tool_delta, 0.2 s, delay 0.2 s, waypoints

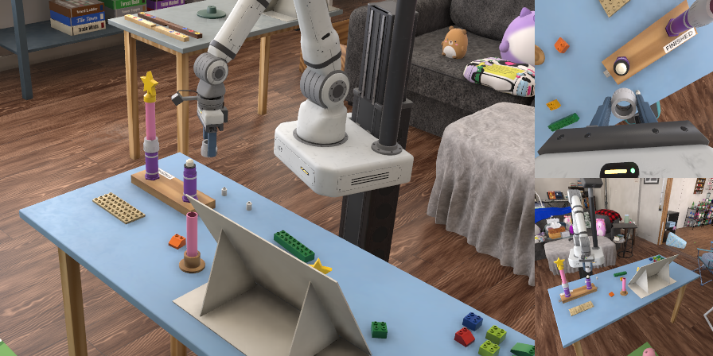R -115 858 1777, -1 100 0, -28 0 96, 43. Camera 1035, 2 47 88, 100 -5 0

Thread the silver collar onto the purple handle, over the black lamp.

R519500503500500500496
